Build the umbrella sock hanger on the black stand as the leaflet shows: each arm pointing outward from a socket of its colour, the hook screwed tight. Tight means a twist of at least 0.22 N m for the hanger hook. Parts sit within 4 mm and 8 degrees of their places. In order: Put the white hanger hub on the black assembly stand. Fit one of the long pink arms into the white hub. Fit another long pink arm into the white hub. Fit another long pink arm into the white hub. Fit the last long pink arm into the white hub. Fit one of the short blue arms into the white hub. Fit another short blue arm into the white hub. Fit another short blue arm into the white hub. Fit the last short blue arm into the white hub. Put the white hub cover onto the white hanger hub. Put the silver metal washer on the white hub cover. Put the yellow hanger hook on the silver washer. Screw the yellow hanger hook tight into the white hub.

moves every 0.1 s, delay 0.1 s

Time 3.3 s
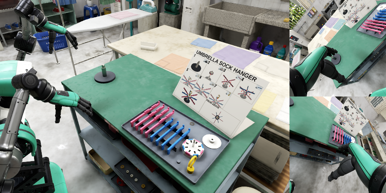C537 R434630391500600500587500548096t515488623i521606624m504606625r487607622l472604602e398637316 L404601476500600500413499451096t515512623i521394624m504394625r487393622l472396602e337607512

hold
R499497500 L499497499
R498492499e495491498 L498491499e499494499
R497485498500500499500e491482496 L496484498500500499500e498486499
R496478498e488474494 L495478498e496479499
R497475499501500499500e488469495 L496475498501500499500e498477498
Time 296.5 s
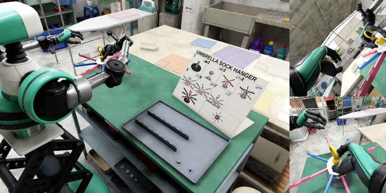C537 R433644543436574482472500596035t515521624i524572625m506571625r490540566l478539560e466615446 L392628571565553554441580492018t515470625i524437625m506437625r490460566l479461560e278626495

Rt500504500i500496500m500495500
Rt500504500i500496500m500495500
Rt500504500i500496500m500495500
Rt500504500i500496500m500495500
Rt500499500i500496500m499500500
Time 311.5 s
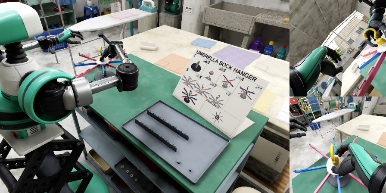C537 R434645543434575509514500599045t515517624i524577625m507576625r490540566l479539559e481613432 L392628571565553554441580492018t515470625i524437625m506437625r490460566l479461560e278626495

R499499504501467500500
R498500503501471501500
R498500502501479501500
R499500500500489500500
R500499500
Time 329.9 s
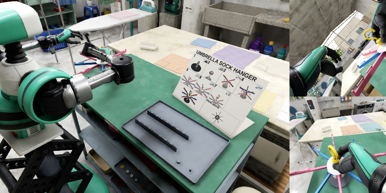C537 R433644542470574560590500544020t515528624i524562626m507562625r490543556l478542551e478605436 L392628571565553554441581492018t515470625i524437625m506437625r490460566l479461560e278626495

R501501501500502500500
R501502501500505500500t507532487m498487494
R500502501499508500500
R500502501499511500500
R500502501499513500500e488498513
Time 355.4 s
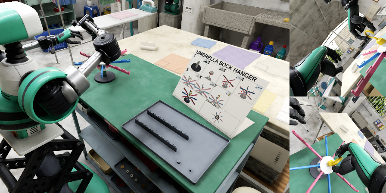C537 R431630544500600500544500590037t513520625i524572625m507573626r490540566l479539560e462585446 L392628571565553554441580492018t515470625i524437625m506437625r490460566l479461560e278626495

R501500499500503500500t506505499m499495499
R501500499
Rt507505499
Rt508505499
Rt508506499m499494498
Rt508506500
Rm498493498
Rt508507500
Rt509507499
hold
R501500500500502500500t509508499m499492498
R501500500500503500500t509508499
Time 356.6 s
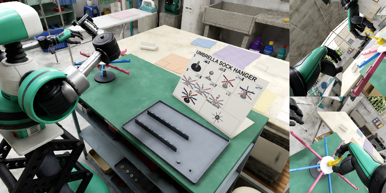C537 R431630543500600500545500589037t514520624i524572625m506573626r490540566l479539560e462585446 L392628571565553554441580492018t515470625i524437625m506437625r490460566l479461560e278626495

R500500500500505500500t510508499
R500500500500506500500t510509499
R500500500500506500500m498491497
R500500500500505500500
Rt511510498
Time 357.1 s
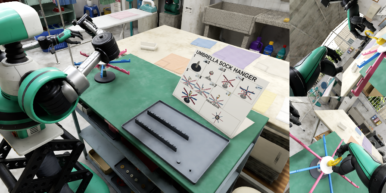C537 R432630544500600500550500586038t513520625i524572625m507573626r490540566l479539560e461585446 L392628571565553554441580492018t515470625i524437625m506437625r490460566l479461560e278626495

R500500499t511511498m498490497
Re498496500
Rt511511498
Rm498489497
Rt512512498
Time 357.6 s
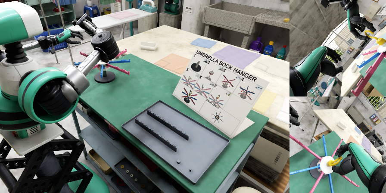C537 R432630544500600500551500586038t514520624i524572625m507574626r490540566l479539560e460584446 L392628571565553554441580492018t515470625i524437625m506437625r490460566l479461560e278626495

hold
Rm498488497
Rt512513497
Rm498487496
R500500500500503500500t504508499i500498500m499494498
R500500500500504500500t502514498i499494499m500492498r500500498l500500498
R500500500500506500500t502522495i499490498m500489497r500500497l501500497
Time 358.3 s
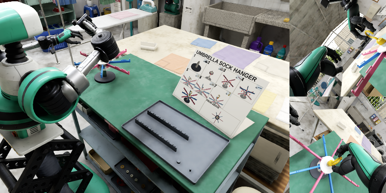C537 R431630544500600500552500585036t513521624i524570625m507574626r490540566l479539559e460584447 L392628571565553554441580492018t515470625i524437625m506437625r490460566l479461560e278626495

R501500500500507500500t504524494i499491498m499487496
R501500500500507499500t506521495r500500497l501501497e496505505
R501500500500506500500t506514497i500499500m498489497r500500497
R500500500500506500500t507505499i500503501m498491498l500500498
R501499500499506500500t507502500i500505501m498493498r500500497l500500498
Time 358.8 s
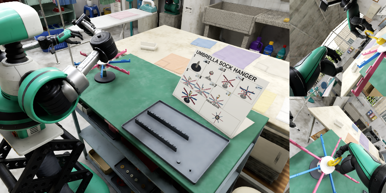C537 R432630544500600501559499581023t508530622i523561623m508574626r490540561l479540555e459585448 L392628571565553554441580492018t515470625i524437625m506437625r490460566l479461560e278626495

R501500500499505500500t507500501i500505501m498494499l500500498
R500500499t508500501i501504501m498495499r500501498l500501498
R500500499500502500500t508500501i501503501l500501500
Rt507500501m499495499r499501501
Rt506500500i500502500m499495499r499501502l500500502
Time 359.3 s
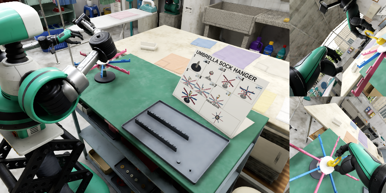C537 R432630544500600500563500578031t511525624i524568625m507574626r490541559l479541553e458585448 L393628571565553554441580492018t515470625i524437625m506437625r490460566l479461560e278626495

Rt505500500r500500503l500499503
Rt504500500m500496499r500500503
Rt504502500m500496499
Rt504506499i500498499m500494498r500501500
Rt504508499i500497500m500493498r500500497l501501498
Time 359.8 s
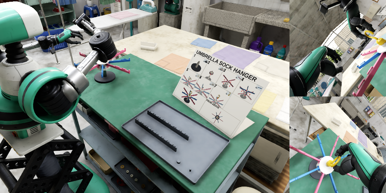C537 R432630544500600500563500577032t511525624i524569625m507573626r490541562l478540556e458585448 L393628571565553554441580492018t515470625i524437625m506437625r490460566l479461560e278626495

Rt504508499
Rr500500498
R497499500500498500500t504499500i500504500m499499499r500500501l501500501
R497499500500495500500t503486501i500515501m500509500r500499503l500500502
R497500500500493500500t503478501i500521501m500516500r500498504
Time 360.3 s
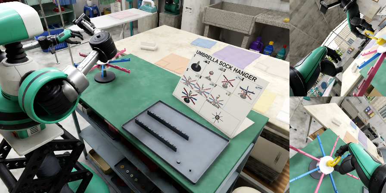C537 R432630544500600500561500579034t513525624i524572625m506574625r490541561l479540555e458585448 L392628571565553554441580492018t515470625i524437625m506437625r490460566l479461560e278626495

R499500500500493500500t502477500i500518500l500500502
R499499500500494500500t502483500m500509500r500500502
R500499499500494500500t501494500r500500502l500500502
Rt501500500
Rt500502500r500501501
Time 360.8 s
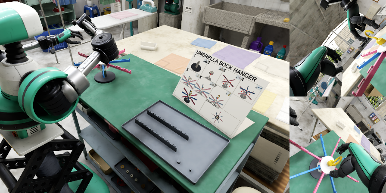C537 R432630543500600500552500585073t515502624i524590625m507589626r490539565l479540558e460586447 L392628571565553554441580492018t515470625i524437625m506437625r490460566l479461560e278626495

Rr500501501l500499501
hold
hold
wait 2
R501499500500497500500
R501499500500493500500
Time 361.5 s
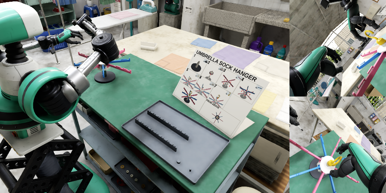C537 R432630543500600500552500585071t515503624i524590625m507589626r490540566l478539559e461586447 L392628571565553554441580492018t515470625i524437625m506437625r490460566l479461560e278626495

R500499499500489500500
R499500499500485500500
R500500499500482500500
R500500499500480501500
R500499499501480501500
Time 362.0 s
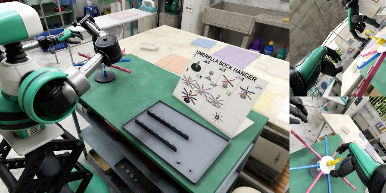C537 R432630543500600500527500596071t515503624i524590625m507589626r490540566l478539559e466589444 L392628571565553554441580492018t515470625i524437625m506437625r490460566l479461560e278626495

R500500499501482500500
R500499499501487500500
R500500499500491500500
hold
R500499500500498500500
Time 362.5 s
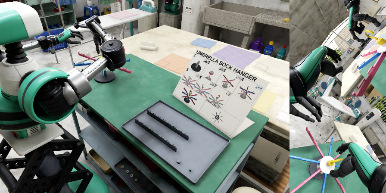C537 R432630543500600500506500600071t515503624i524590625m507589626r490540566l478539559e469592443 L392628571565553554441580492018t515470625i524437625m506437625r490460566l479461560e278626495

hold
hold
R500500500
Rt500506500i500494500m500494500
Rt500512500i500488500m500489500
Rt500512500i500488500m500488500
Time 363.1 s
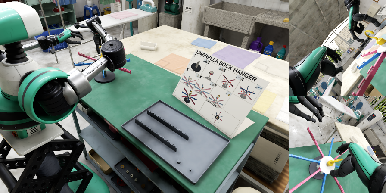C537 R432630543500600501505499600056t515511624i524582625m507582626r490540566l478539559e469592443 L392628571565553554441580492018t515470625i524437625m506437625r490460566l479461560e278626495

Rt500511500i500488500m500488500
Rt500510500i500489500m500488500
Rt500509500i500495500m500494500
Rt500502500i500495500m500495500
Rt500503500i500498500
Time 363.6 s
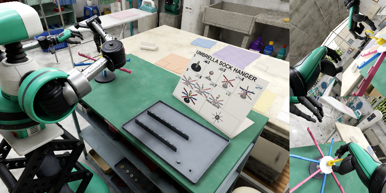C537 R432630543500600501505499600032t515522624i524570625m506569626r490540566l478539559e469592443 L392628571565553554441580492018t515470625i524437625m506437625r490460566l479461560e278626495

Rm500497499
Rt500511498i499495499m500495498r500500498l501500499
Rt500501500i500499500m500500499r499500500l500500501
Rt499500500i500501500m500502500
Rm500503501r500500501
Rt500499500i500501500
